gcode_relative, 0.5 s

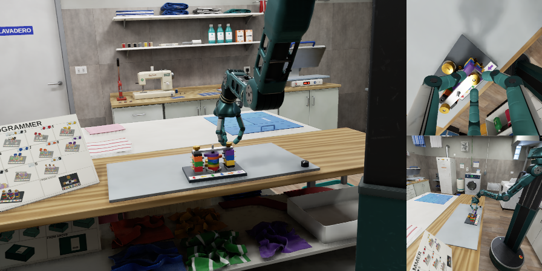R 446 -377 136, 0 0 -100, -79 61 0, 37, tips 0 -27 152, 22 13 152, -23 14 153. Base. Camera -143 789 473, 50 -83 -23, -86 -50 -5

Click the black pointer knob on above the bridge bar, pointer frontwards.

G91 G1 X-0.9 Y-0.1 Z38.3 A0.0 B0.0 C0.0 S39.9
M100 (thumb) 0.0 -1.0 0.0
M100 (index) 1.7 0.7 -0.1
M100 (middle) -1.2 0.9 -0.1
